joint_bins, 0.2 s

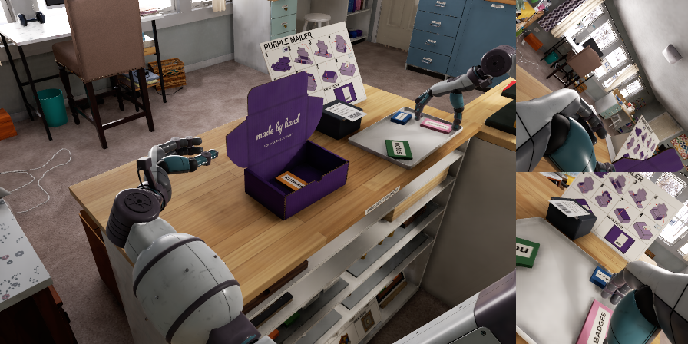R joints 4 65 9 99 69 -53 -6, 588 -608 34, 1 0 -100, 99 16 1, 99, tips 21 -2 153, 30 118 155, 6 118 154. L joints 36 27 -1 86 100 -60 25, 760 217 180, -5 -100 -5, -100 5 8, 40, tips 21 -28 153, 30 -88 154, 6 -88 154. Torso joints 531. Base. Camera 105 647 652, 61 -56 -57, -68 -74 0

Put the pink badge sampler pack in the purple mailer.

130 127 126 126 128 129 127 213 128 128 128 128 128 128 128 128 128 128 128 128 128 128 128 128 87 128 128 128 128 128 128 128 128 128 128 128 128 128
